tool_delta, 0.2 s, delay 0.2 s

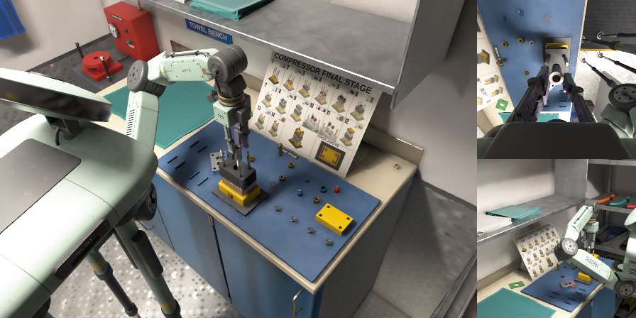R -62 672 743, 0 100 0, -69 0 -73, 26. Base. Camera 912, -6 70 71, 100 9 0

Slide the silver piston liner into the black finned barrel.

R489499516500500500491
